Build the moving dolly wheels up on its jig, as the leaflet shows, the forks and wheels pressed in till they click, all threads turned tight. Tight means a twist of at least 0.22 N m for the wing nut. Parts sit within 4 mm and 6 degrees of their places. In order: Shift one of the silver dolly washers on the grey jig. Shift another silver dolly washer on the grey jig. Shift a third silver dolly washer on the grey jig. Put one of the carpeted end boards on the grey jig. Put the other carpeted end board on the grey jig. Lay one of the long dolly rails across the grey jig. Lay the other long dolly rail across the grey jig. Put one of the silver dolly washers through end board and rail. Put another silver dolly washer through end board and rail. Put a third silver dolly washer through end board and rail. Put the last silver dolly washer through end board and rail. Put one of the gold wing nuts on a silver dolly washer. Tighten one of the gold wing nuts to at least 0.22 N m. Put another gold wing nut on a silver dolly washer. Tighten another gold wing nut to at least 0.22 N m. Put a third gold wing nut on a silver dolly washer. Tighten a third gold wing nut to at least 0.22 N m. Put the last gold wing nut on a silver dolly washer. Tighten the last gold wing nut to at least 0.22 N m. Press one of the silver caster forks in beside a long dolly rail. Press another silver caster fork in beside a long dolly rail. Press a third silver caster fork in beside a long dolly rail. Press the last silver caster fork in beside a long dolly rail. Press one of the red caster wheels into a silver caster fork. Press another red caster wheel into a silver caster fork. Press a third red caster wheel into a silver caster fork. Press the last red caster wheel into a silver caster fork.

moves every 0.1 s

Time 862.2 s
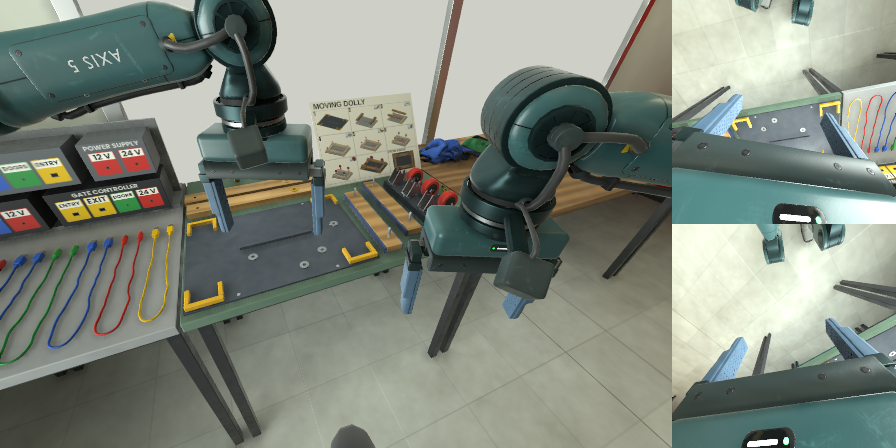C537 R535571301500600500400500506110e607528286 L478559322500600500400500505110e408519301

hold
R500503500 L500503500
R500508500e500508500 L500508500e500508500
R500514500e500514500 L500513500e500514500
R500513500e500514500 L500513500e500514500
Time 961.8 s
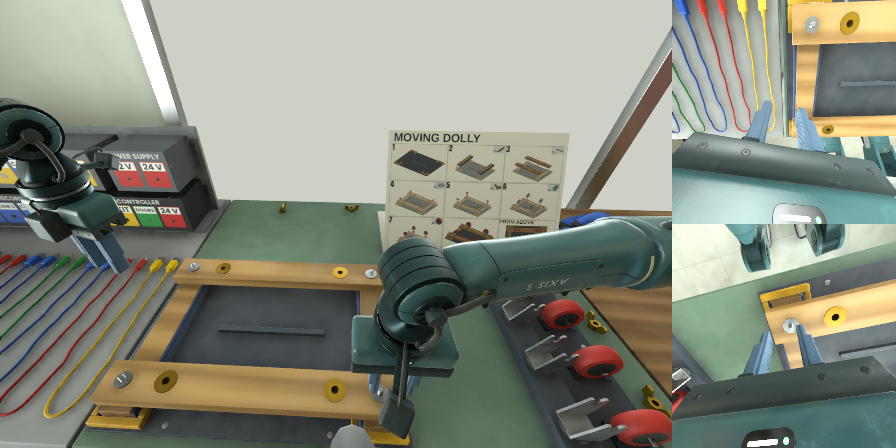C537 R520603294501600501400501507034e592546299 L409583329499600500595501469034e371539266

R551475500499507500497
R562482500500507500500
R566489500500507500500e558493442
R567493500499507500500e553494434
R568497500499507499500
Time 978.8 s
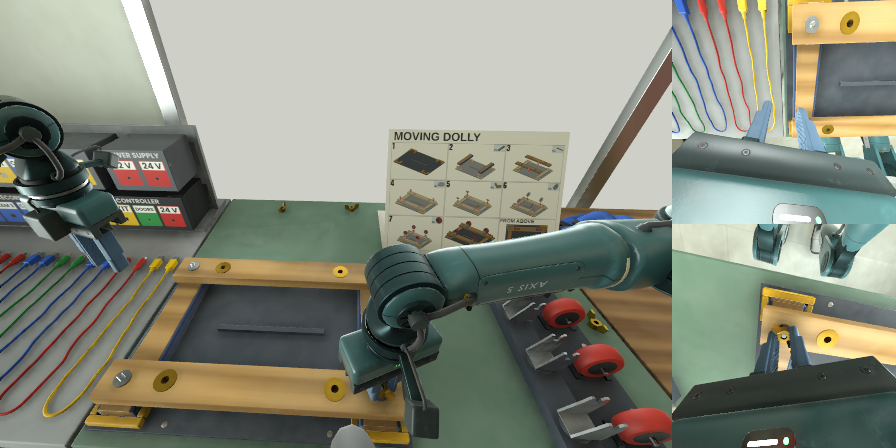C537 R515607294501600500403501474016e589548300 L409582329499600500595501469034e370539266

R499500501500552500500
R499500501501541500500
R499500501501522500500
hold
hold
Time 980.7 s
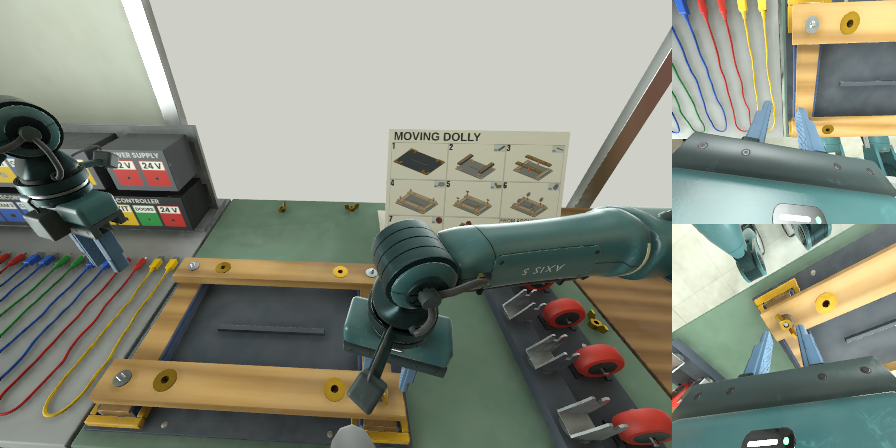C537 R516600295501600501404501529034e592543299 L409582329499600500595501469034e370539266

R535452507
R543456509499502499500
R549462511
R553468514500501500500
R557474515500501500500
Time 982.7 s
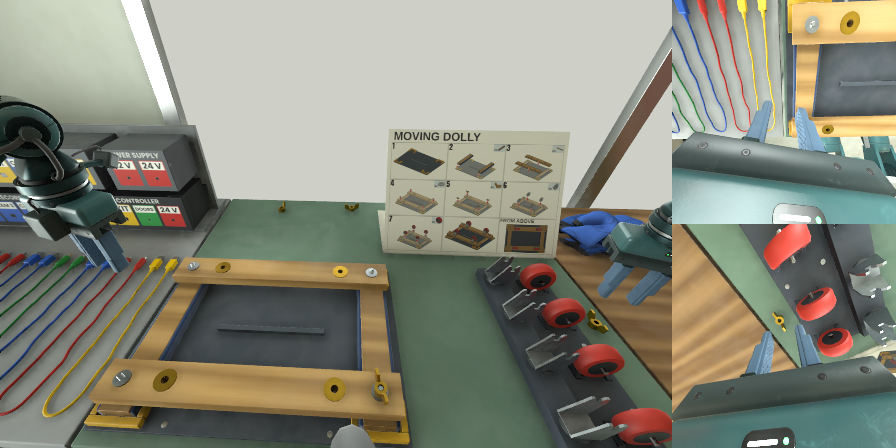C537 R622602326500600499408501539031e630545253 L409582329499600500595501469034e370538266

R508543504
R503529502
R501514501
R500505500500500500500
hold
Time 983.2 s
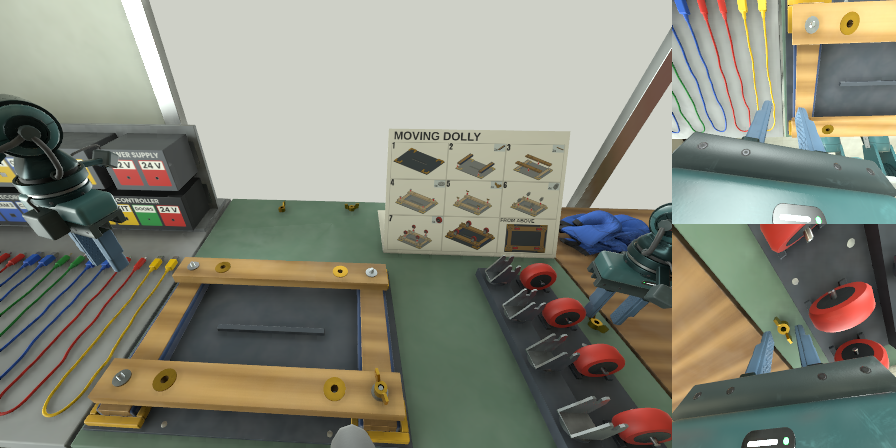C537 R624615327501600499408501539031e630548254 L409582329499600500595501469034e370538266

hold
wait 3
R501509500
R501517500500501500500
R501517500
R500511501
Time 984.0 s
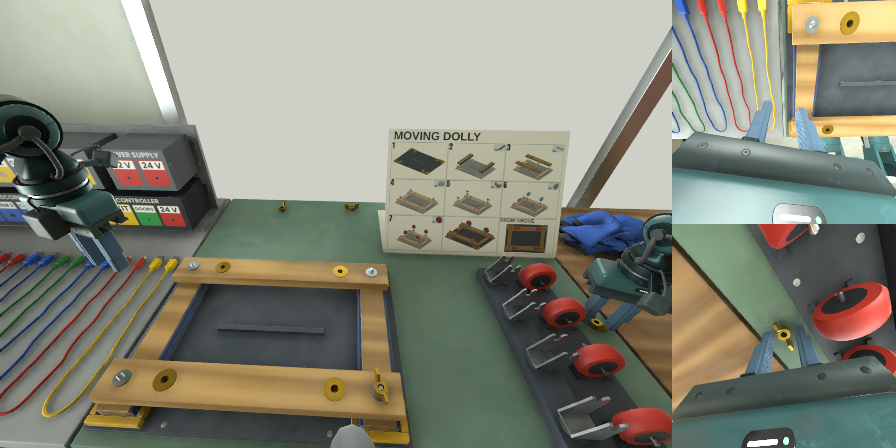C537 R625620327501600499408501540031e629549255 L409582329499600500595501469034e370538266

hold
R500502500
hold
R500500500500500500469
hold
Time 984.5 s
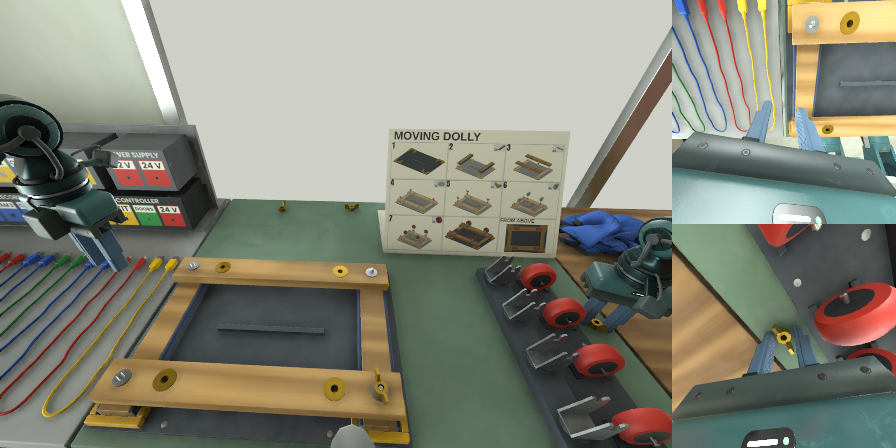C537 R625621327501600499408501540028e629550255 L409582329499600500595501469034e370538266

hold
hold
hold
hold
R500497500
R500491500
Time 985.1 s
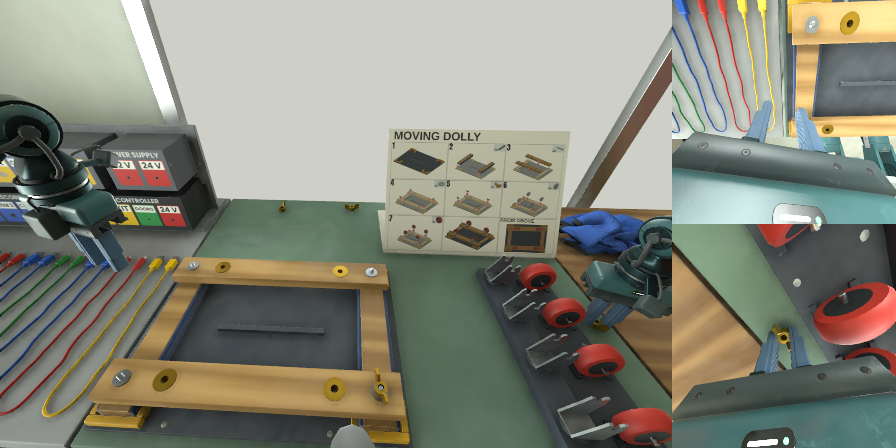C537 R624620327501600499408501540016e629550255 L409582329499600500595501469034e370538266

R500486500
R500484499
R500488499
hold
hold
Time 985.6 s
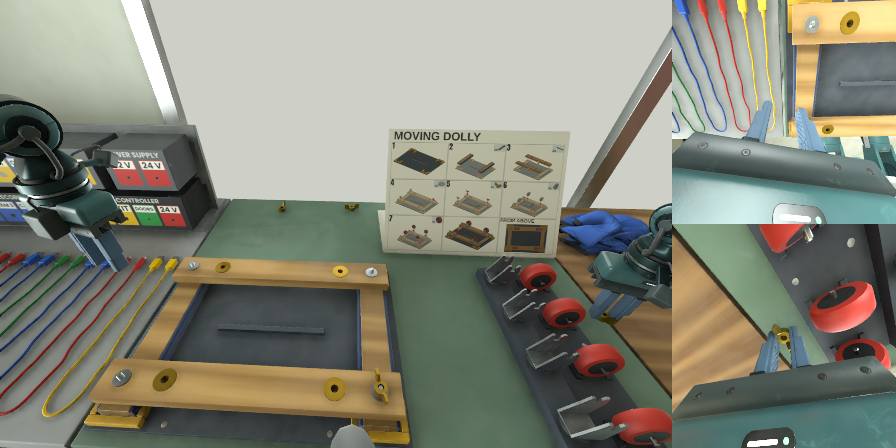C537 R624615327501600499408501540016e630548254 L409582329499600500595501469034e370538266

hold
R496487502
R490473503
R476460506500502500500
R462456509500504500500
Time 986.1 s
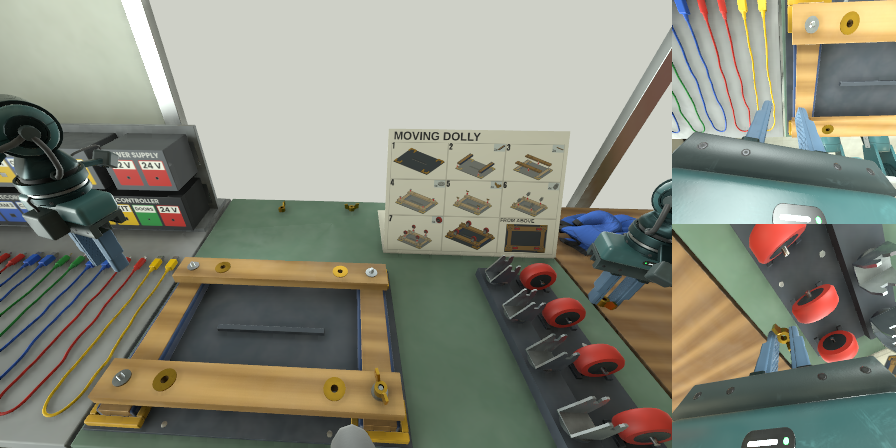C537 R618603329501600500409501542016e630546255 L409582329499600500595501469034e370538266

R449460512500505500500
R441469513499505500500
R437479515499505500500e484493535
R435485516500504500500e480493537
R433491516501504500500
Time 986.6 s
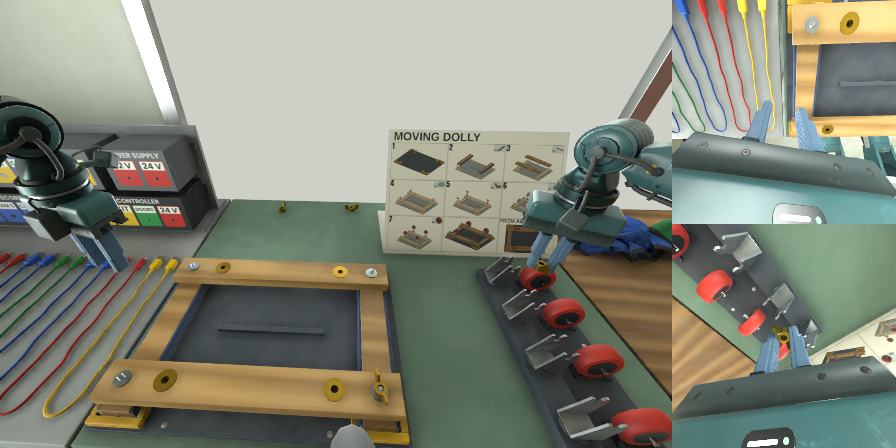C537 R586590337501600499413502549016e622543270 L409583329499600500595501469034e370539266

R433496515500504500500
R433499516500505500500
R433502516500505500500
R433506516501505501500
R434510516501504501500
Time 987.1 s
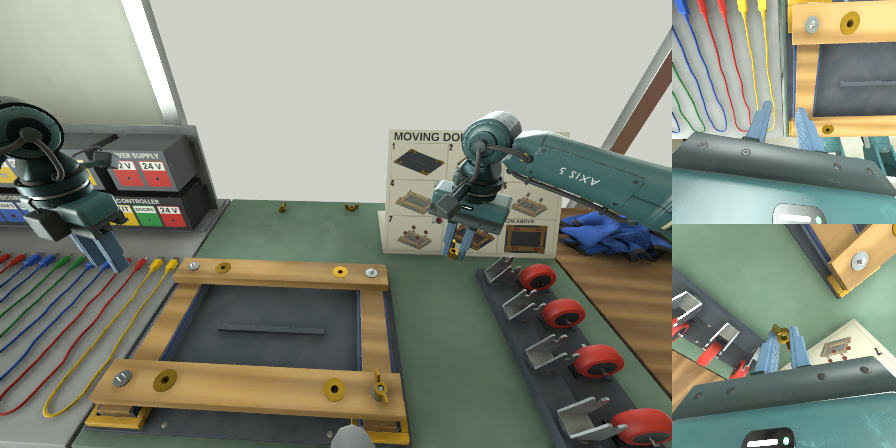C537 R554591345502600499417502556016e604544291 L409583329499600500595501469034e370539266

R435514516501505500500
R436518515500505500500
R445520513500504500500
R456521511
R471518508501501501500
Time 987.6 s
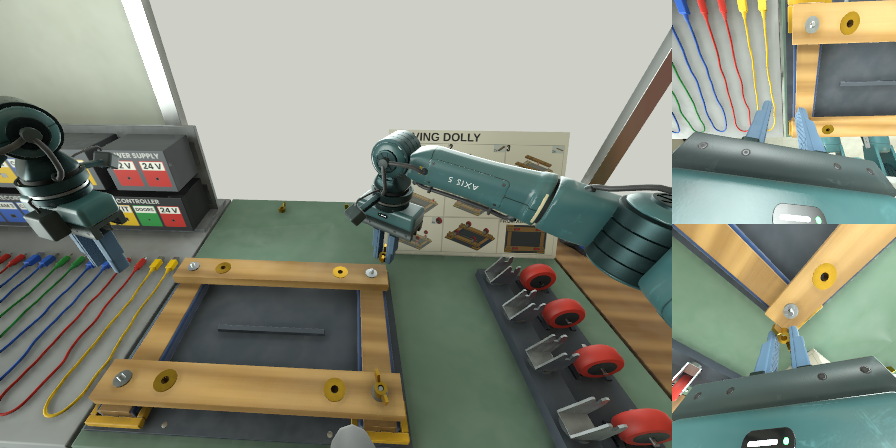C537 R522601353502600499421502561016e580547304 L409583329499600500595501469034e370539266

R485513504
R495506502
hold
R500500500
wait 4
R500501499
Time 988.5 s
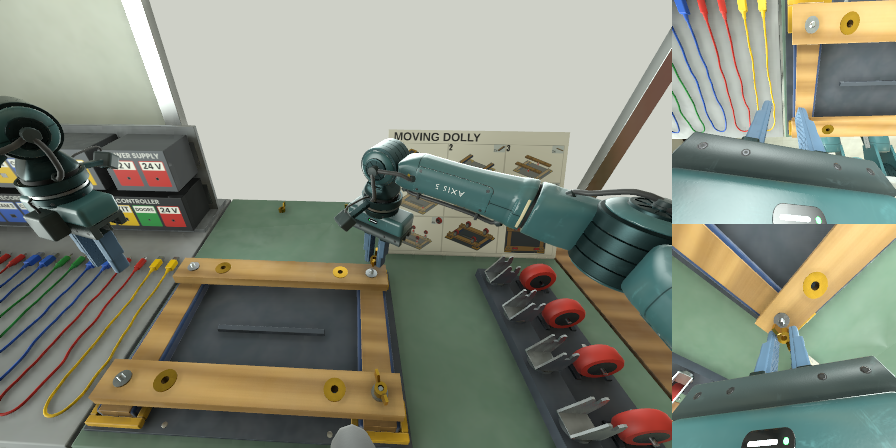C537 R520603353501600500421501562016e576549305 L409583329499600500595501469034e370539266

R499502498
R498503497
R497503496
R497504495
R497504496499500500500
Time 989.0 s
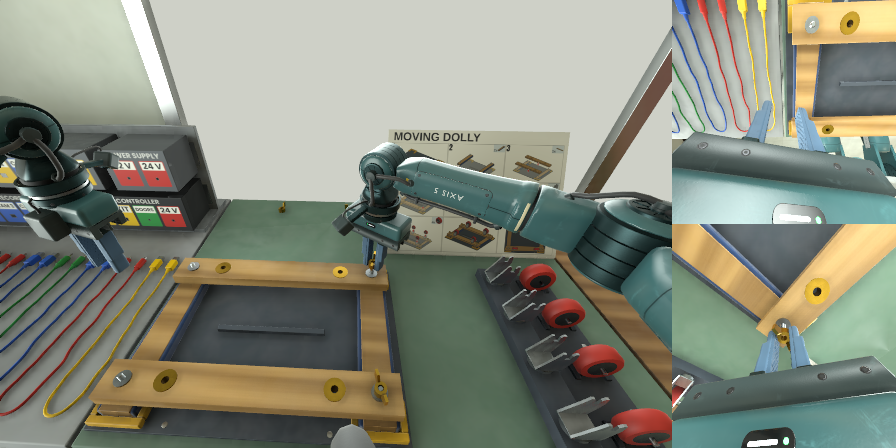C537 R519605352501600500421501562016e577550305 L409583329499600500595501469034e370539266

R499505498
R499505500
R500506500
R500505500
hold
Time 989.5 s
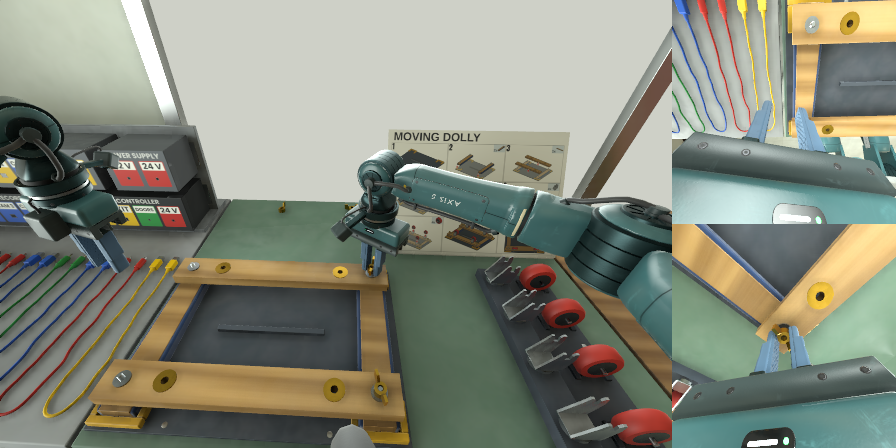C537 R518607351501600499421501562016e576551305 L409583329499600500595501469034e370539266

hold
R500501500500500500530
hold
hold
hold
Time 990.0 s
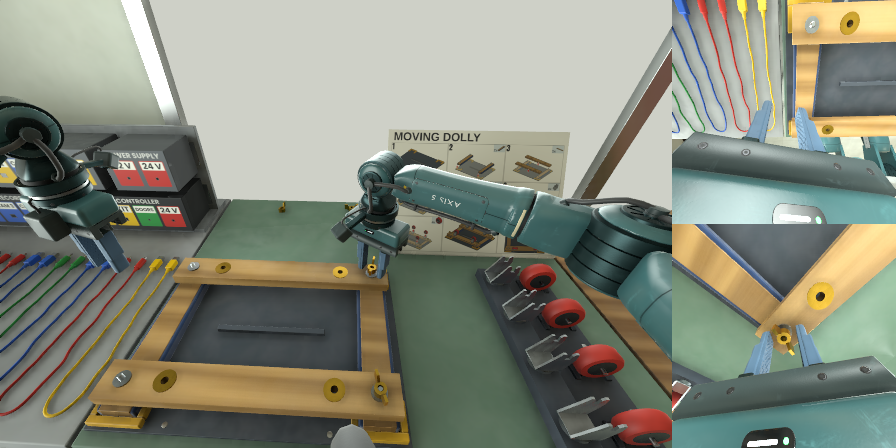C537 R518608351501600499421501562038e576551305 L409583329499600500595501469034e370539266

hold
hold
R506499503
R517498508501498500500
R525498508501497500500
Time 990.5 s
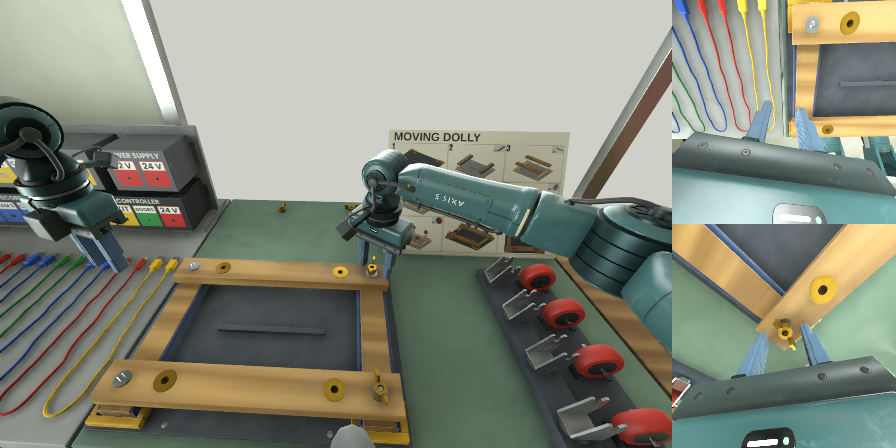C537 R520608352501600499421501562046e578551304 L409583329499600500595501469034e370539266

R526499500500496500500
R521500490500496500500
R514500482500497500500
R503500477500497500500
R490500473499497500500
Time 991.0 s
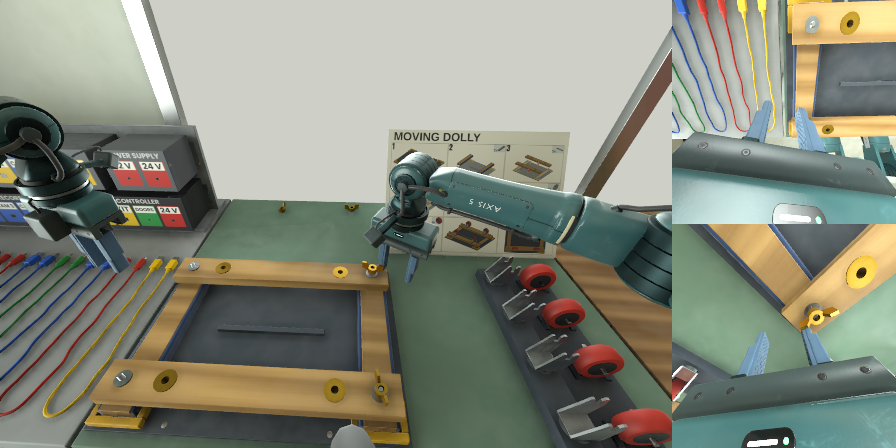C537 R530607347501600501417500556046e588551300 L409583329499600500595501469034e370539266

R481501476499496500500e497497502
R477501486499496500500e489498505
R478500500500496500500
R481500512500497500500
R487500520500496500500
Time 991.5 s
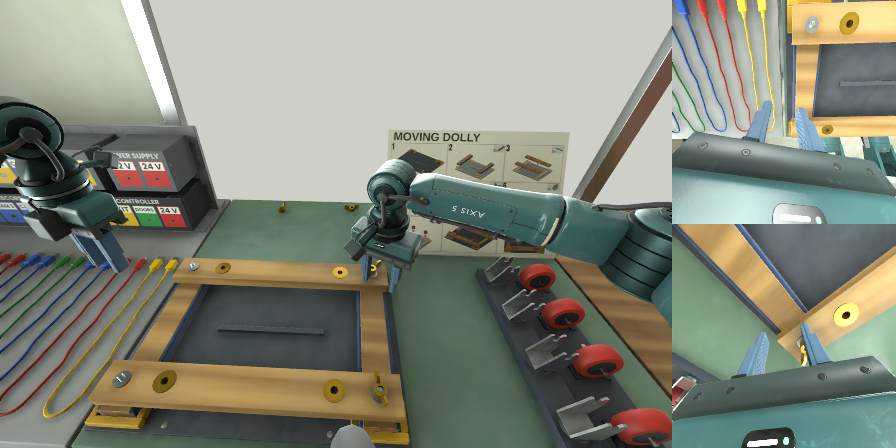C537 R520607343501600500414501551045e582551303 L409583329499600500595501469034e370539266

R498500528500496500500
R510500529500496500500
R518500524501497500500
R522500514501497500500
R524500501500497500500
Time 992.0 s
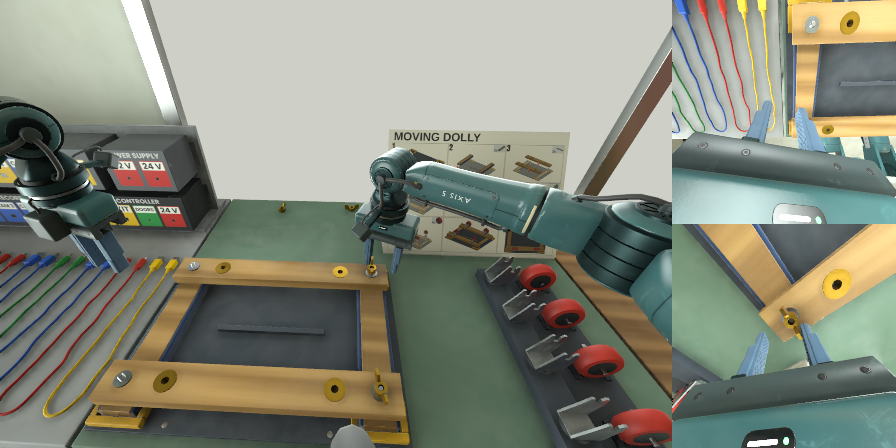C537 R525608354501600500411501545046e579550304 L409583329499600500595501469034e370539266

R521500489500497500500
R513500481500497500500
R502500476500496500500
R491500472500496500500
R483501476500496500500
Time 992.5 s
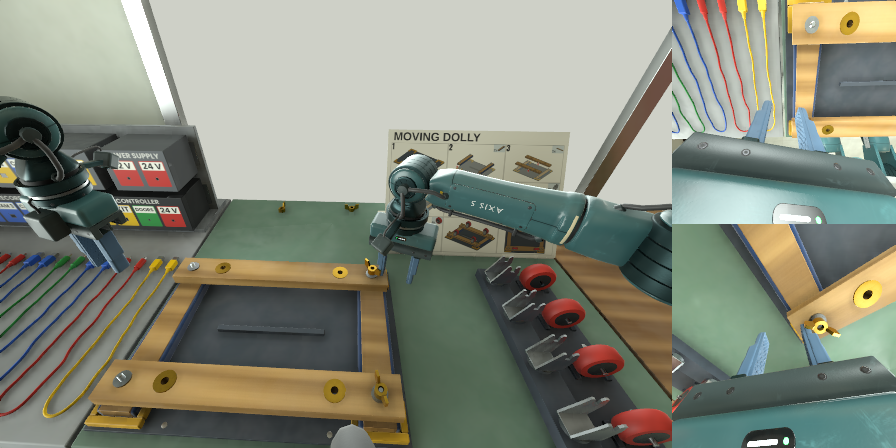C537 R529607345501600500408501539046e588550300 L409583329499600500595501469034e370539266

R478501487499496500500
R477500502499496500500
R480499512500496500500
R487499521501496500500
R499499530501497500500
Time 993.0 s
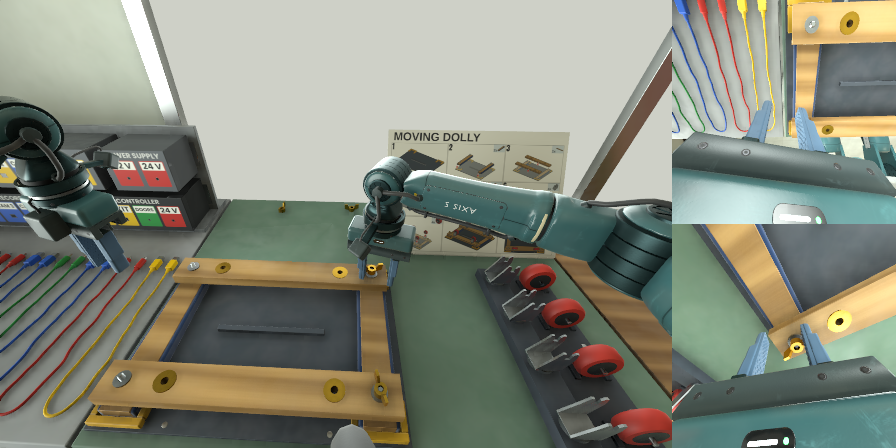C537 R520608345501600500406501533046e580550304 L409583329499600500595501469034e370539266

R509500531500497501500
R517500524500497501500
R521500511500496500500
R523500500501496500500
R520500489501497500500
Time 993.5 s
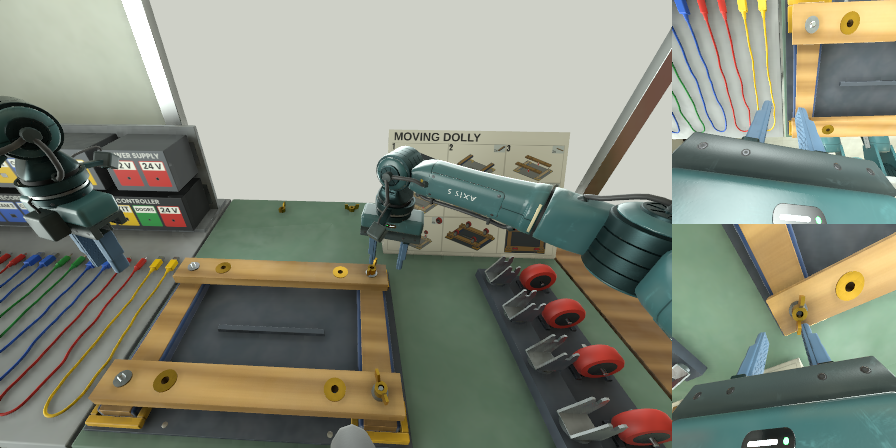C537 R528607355500600500404500526046e581550303 L409583329499600500595501469034e370539266

R513501479500497500500
R502501473499497499500
R493501473499496499500
R485500478500496500500
R478500489500496500500
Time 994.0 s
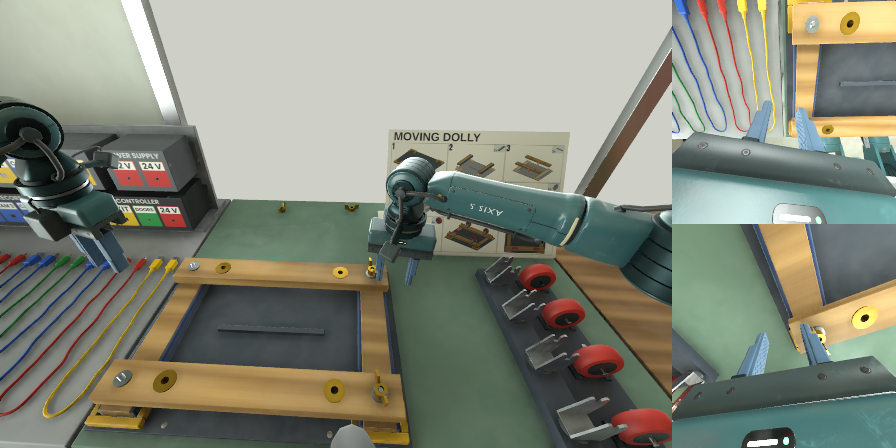C537 R528608344501600501402501521046e588550300 L409583329499600500595501469034e370539266

R476500502500496500500
R480500512499496500500
R488500522500496501500
R498500530500497501500
R508500531500497500500
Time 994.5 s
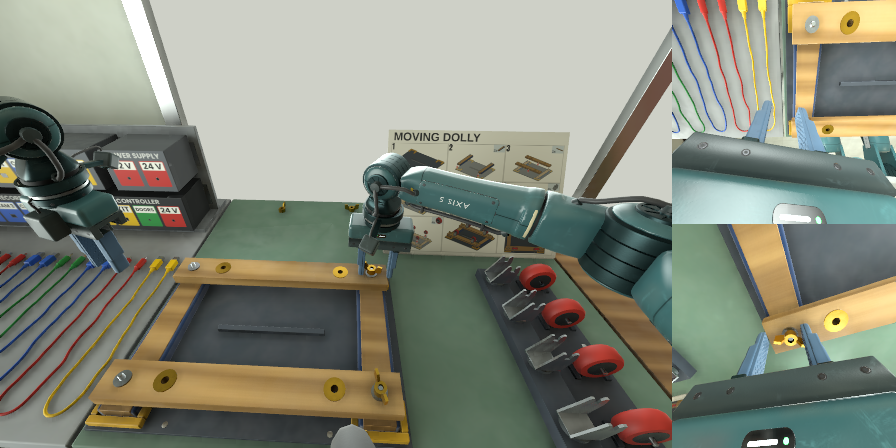C537 R520608350501600500401501515046e578550304 L409583329499600500595501469034e370539266

R516500523501497500500
R520500510501496500500
R523500499500497500500
R520500489500497500500
R513501477500497500500
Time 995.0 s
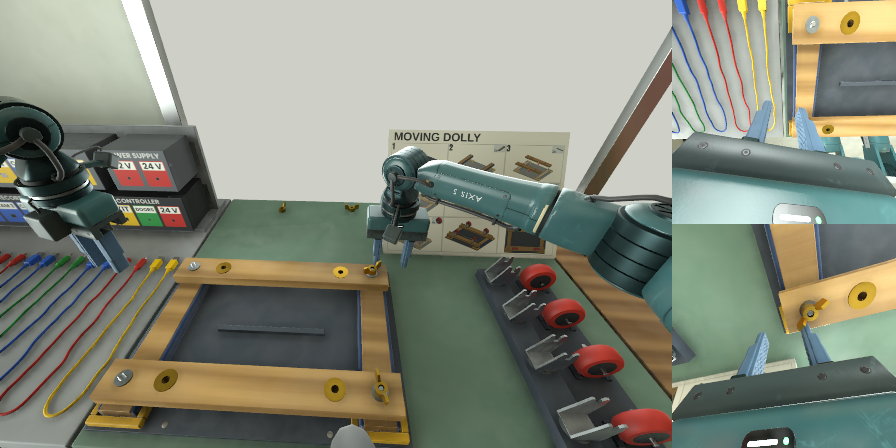C537 R530608355500600500400500508046e583550303 L409583329499600500595501469034e370539266

R503501471500496500500
R494501473500496499500
R485500480499496499500
R478500491499496500500
R476500503500496501500
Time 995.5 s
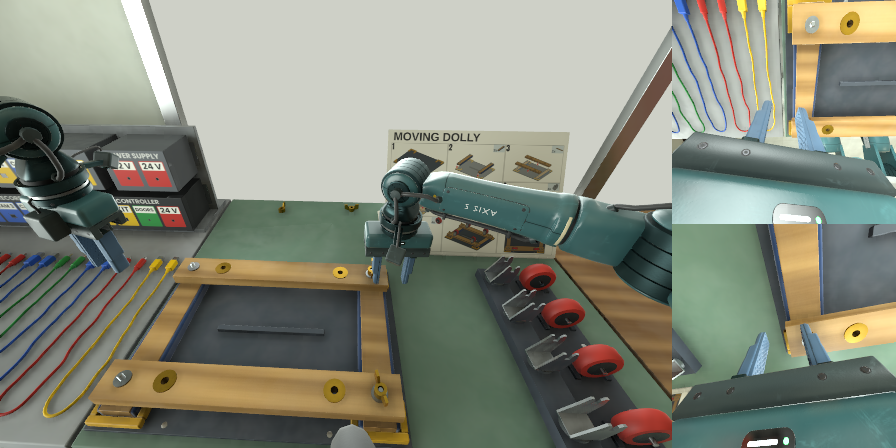C537 R526608345501600500400501502045e586550301 L409583329499600500595501469034e370539266

R480500514500496501500
R488500523500497500500
R497500529500497500500
R500500522501497500500
R496500502
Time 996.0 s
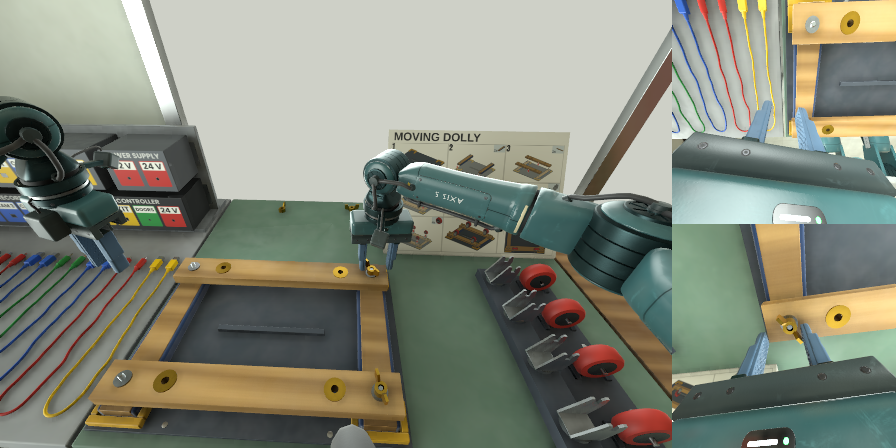C537 R521608355501600500400501496046e576550305 L409583329499600500595501469034e370539266

R492500487
R495500489
R498500496
hold
hold
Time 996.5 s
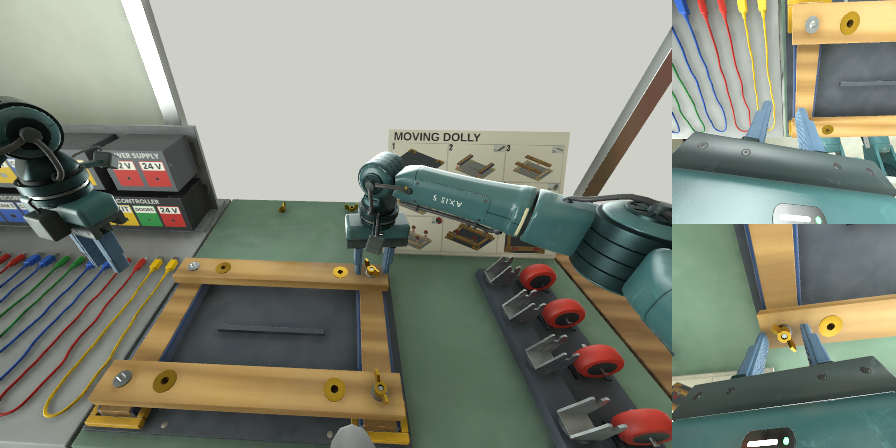C537 R518608351501600501400501495046e577550305 L409583329499600500595501469034e370539266

R500500500499500500460
R500500500499500500460
R500500500500500500460
hold
hold
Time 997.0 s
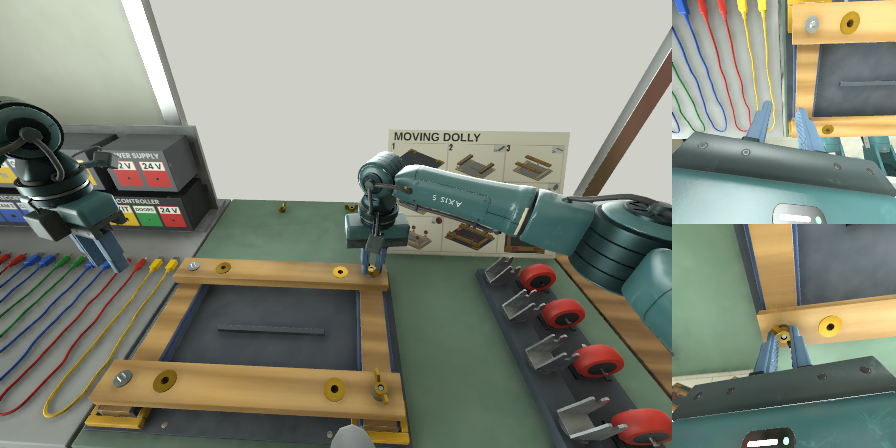C537 R518608351501600500400501495016e577550305 L409583329499600500595501469034e370539266

hold
R500500500500508500500
R500500501500523500500
R500500501500536501500
R500500501500541501500
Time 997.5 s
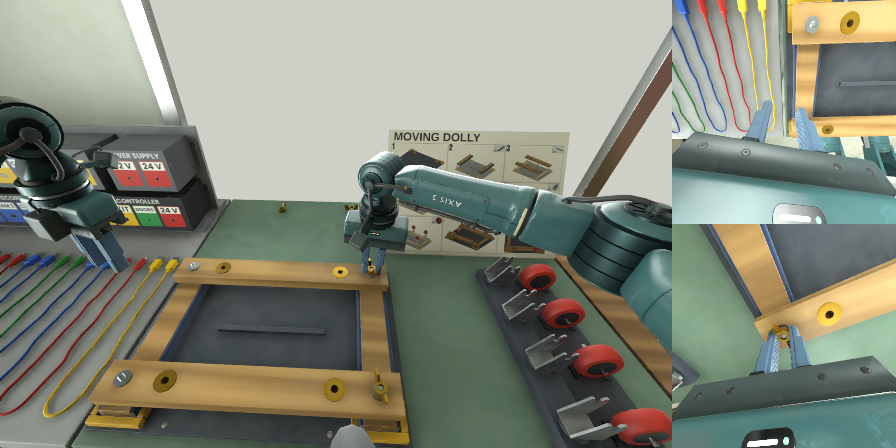C537 R518608351500600500405500531016e576551305 L409583329499600500595501469034e370539266

R500500500500542500500
R500500500500541500500
R500500500500541500500
R500500500500541500500
R500500500500534500500
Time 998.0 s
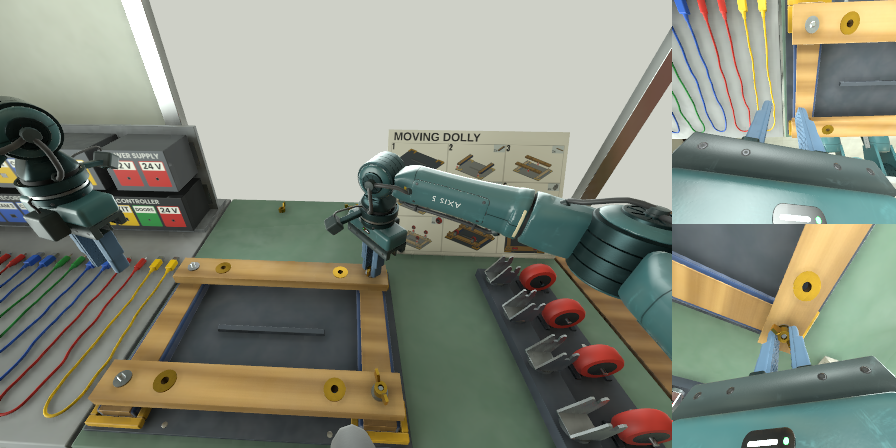C537 R518608351501600500443500582016e576551305 L409583329499600500595501469034e370539266

R500500501500519500500
hold
hold
R500500500500500500500
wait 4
R500500500500500500518
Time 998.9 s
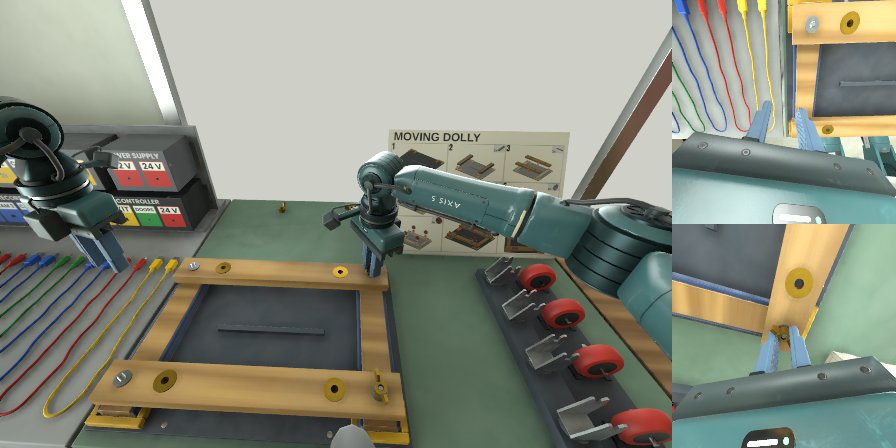C537 R518608351501600500457501590016e576551305 L409583329499600500595501469034e370539266

hold
hold
hold
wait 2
R500496500
R500488500
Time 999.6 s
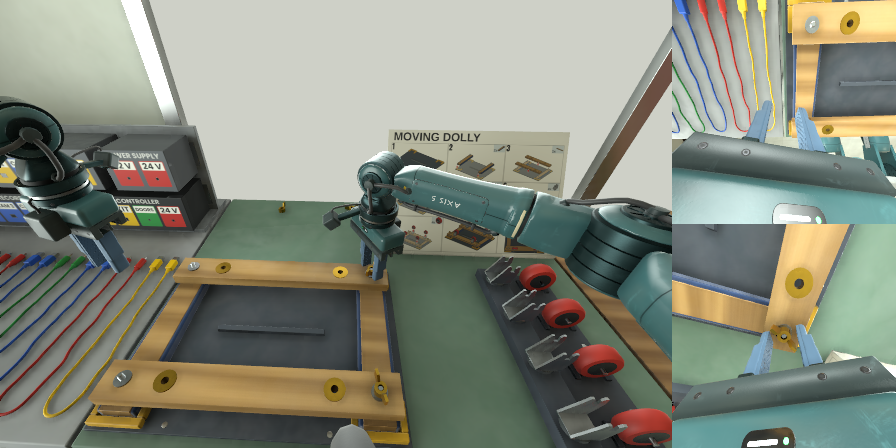C537 R518608351501600500457501590034e576551305 L409583329499600500595501469034e370539266

R500483500
R500482500
R500487500
hold
hold
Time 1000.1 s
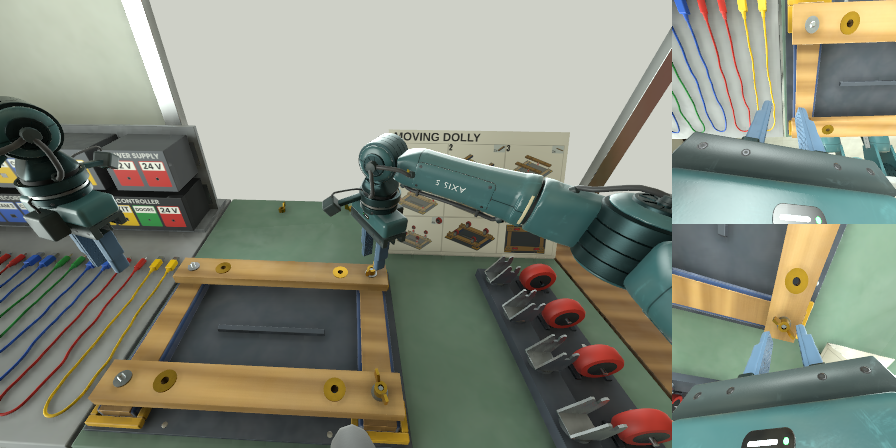C537 R518601351501600500457500590034e576548305 L409583329499600500595501469034e370539266

R500500500
hold
B501501504
B504504515
B508509531
B511514546
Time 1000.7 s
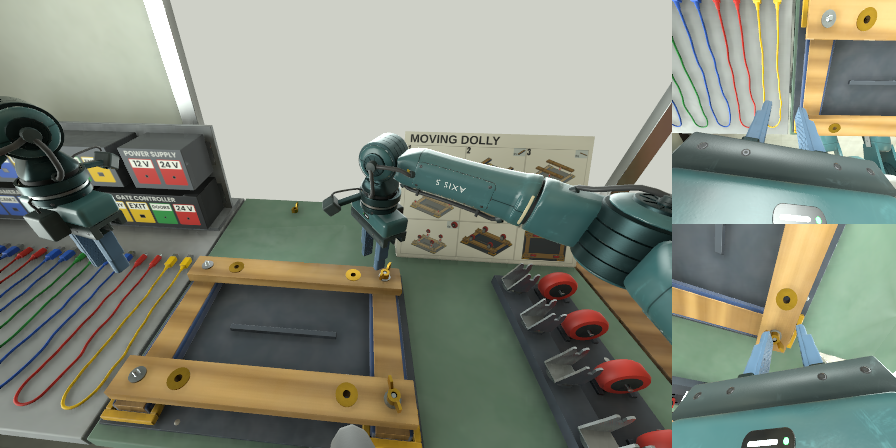C537 R518601351501600500457500590034e576548305 L409582329499600500595501469034e370539266

B514517559
B516520568
B517521572
B517521572
B516519568
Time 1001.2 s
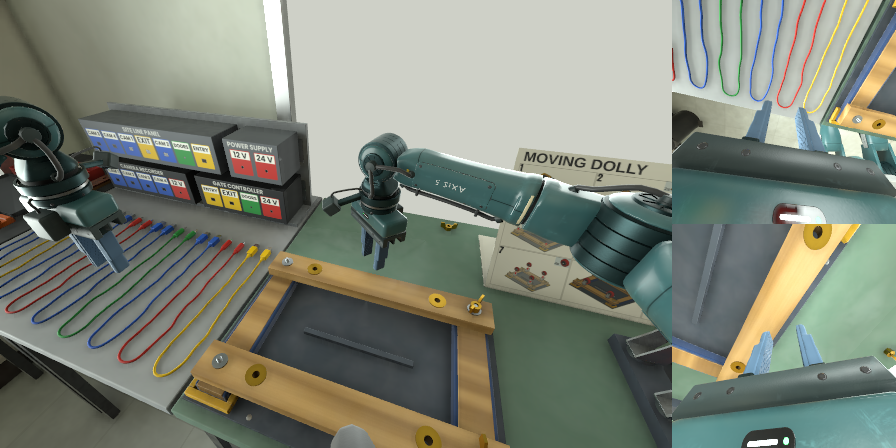C537 R518601351501600500457501590034e579548302 L409583329499600500595501469034e373539268

B514517559
B512513547
B508509532
B504504515
hold
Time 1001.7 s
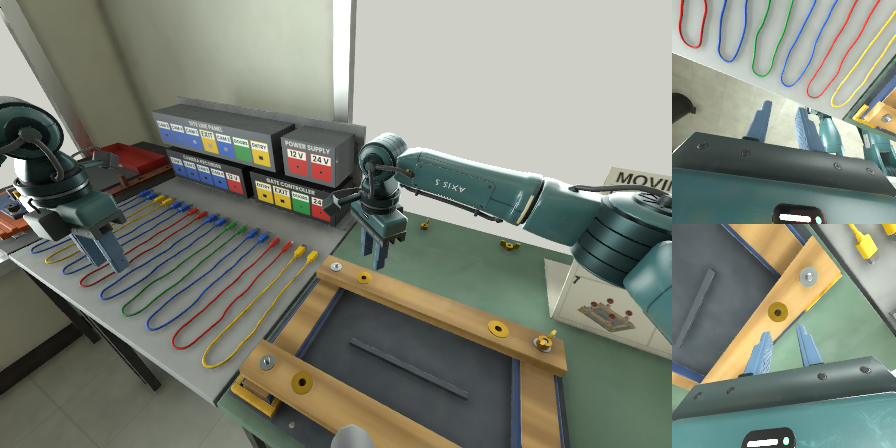C537 R519601351501600500457501590034e576548305 L409583329500600500595501469034e371539266

hold
hold
hold
R512500504500502500524
R525500509500507501500
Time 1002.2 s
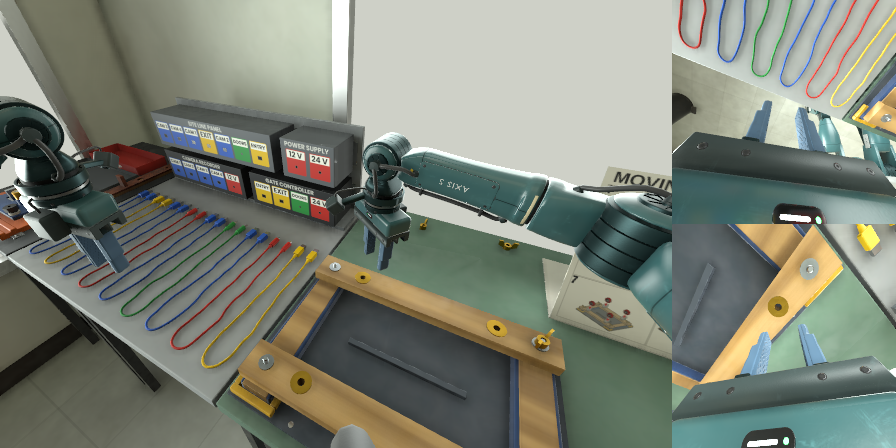C537 R522601352501600500459501591044e578548305 L409583329499600500595501469034e371539266

R538500513499521504500
R546501516498534506500
R552501518499541507500
R553501519500542508500
R553501520501542508500
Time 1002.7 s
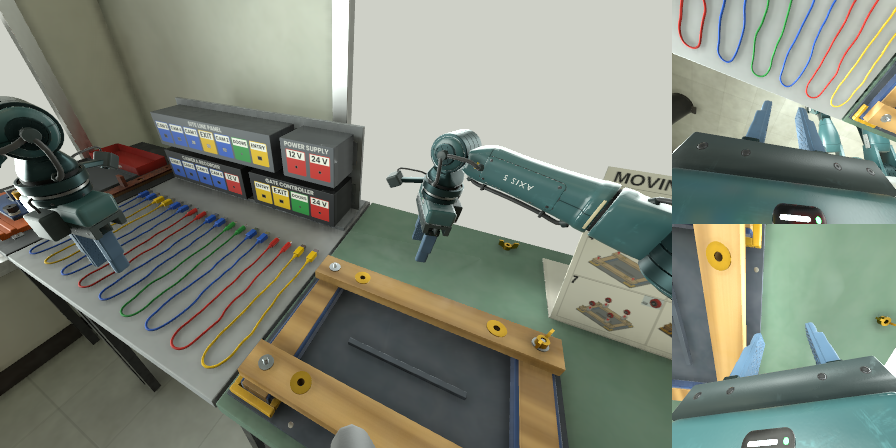C537 R547601361489599502521500598058e592550299 L409583329499600500595501469034e370539266

R554502521502542507500
R554503521504542507500
R555504521505543506500
R554505521505542505500
R554506522506543504500
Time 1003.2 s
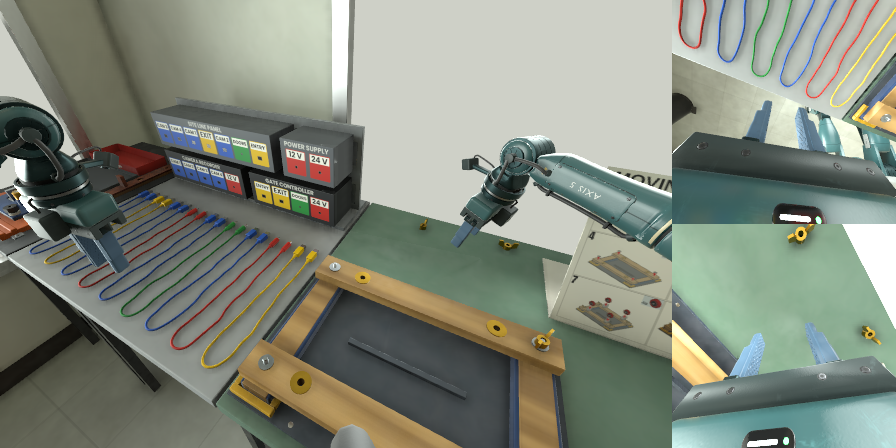C537 R572603371486597518579500562058e604552290 L409583329499600500595501469034e370539266

R553508521507542503500
R553509520508542502500
R551511519508542501500
R548514517508541501500
R542516514506534500500
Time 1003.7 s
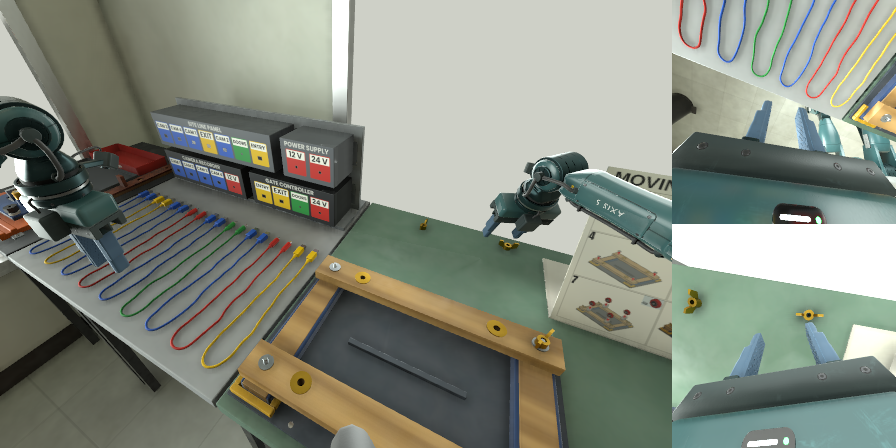C537 R602609381506593536599500484058e608554287 L409583329499600500595501469034e370539266

R534517511504524499500
R522515508503513499500
R511511504
R504505502
hold
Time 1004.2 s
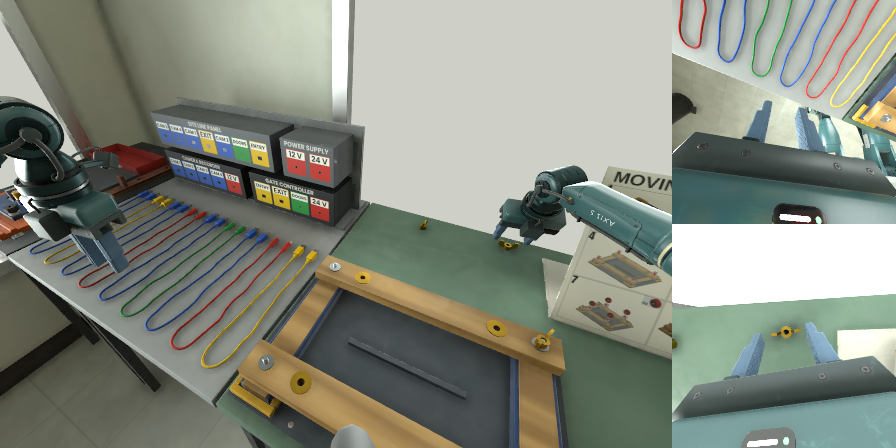C537 R610615384513592538595499468058e606557288 L409583329499600500595501469034e370539266

R500500500
hold
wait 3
R501502500499503500500
R501505500499504500500
R501510500500503500500
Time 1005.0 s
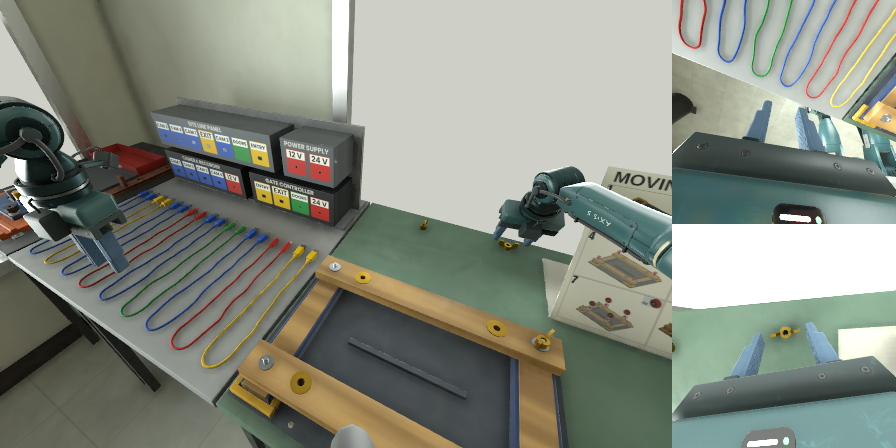C537 R611616384515592537594499465058e605557289 L409583329499600500595501469034e370539266

R501513500
R500512500
R499508500
hold
hold
